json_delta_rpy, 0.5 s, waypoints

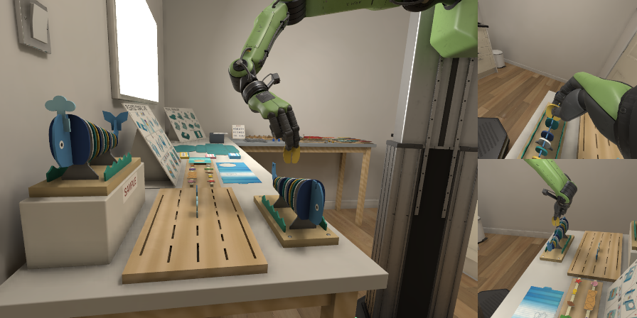R 300 -473 182, -7 40 -92, 90 43 12, 0, tips 15 42 124, 21 56 125, 3 55 124, -10 40 66. Base. Camera 904 -457 250, -96 -22 -18, -23 97 3

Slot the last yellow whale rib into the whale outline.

{"arm": {"position": {"x": 0.8, "y": -0.5, "z": -51.1}, "rotation": {"roll": 0.1, "pitch": 0.0, "yaw": 0.0}, "thumb": {"thumb_x": 0.2, "thumb_y": 9.1, "thumb_z": -3.2}, "index": {"index_x": -0.3, "index_y": -4.6, "index_z": -1.7}, "middle": {"middle_x": 0.4, "middle_y": -4.2, "middle_z": -2.1}, "ring": {"ring_x": 0.0, "ring_y": 0.0, "ring_z": 0.1}}}
